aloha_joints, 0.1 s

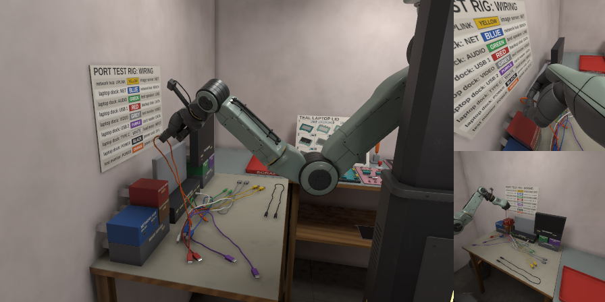R joints -99 34 98 -36 -87 90, 86 726 326, -13 69 -72, 98 19 0, 0, tips 23 47 129, 25 62 131, 8 54 76, -14 52 67. Torso joints 677. Base. Camera -743 310 545, 94 23 -27, 24 -97 1
[-1.724, 0.592, 1.715, -0.621, -1.523, 1.569, 0.00, 0.023, 0.047, 0.129, 0.025, 0.062, 0.131, 0.008, 0.054, 0.076, -0.014, 0.052, 0.067, 0.677, 0.000, 0.000, 0.000]

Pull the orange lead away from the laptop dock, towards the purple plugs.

[-1.721, 0.615, 1.716, -0.615, -1.532, 1.557, 0.00, 0.023, 0.053, 0.126, 0.027, 0.055, 0.127, 0.008, 0.053, 0.076, -0.014, 0.052, 0.067, 0.677, 0.000, 0.000, 0.001]
